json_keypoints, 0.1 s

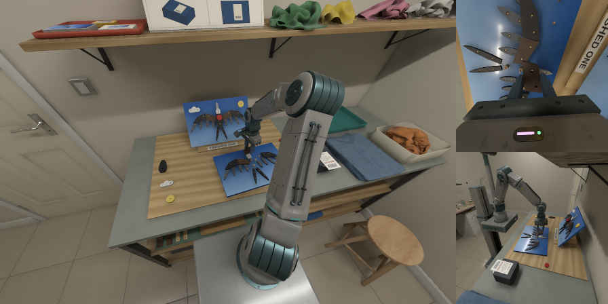R 542 -131 932, -1 0 -100, 94 33 -1, 34. Base. Head -14 47. Camera 1 130 1543, 66 -17 -73, -25 -97 0
{"arm": {"points": [543.3, -131.5, 1051.5, 516.7, -139.8, 931.7, 568.1, -122.0, 931.4]}, "base": [0.0, 0.0, 0.000], "head": [-0.253, 0.821]}

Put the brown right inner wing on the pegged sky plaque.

{"arm": {"points": [525.1, -176.0, 1029.3, 505.2, -183.9, 909.4, 543.2, -167.3, 909.2]}, "head": [-0.252, 0.822]}
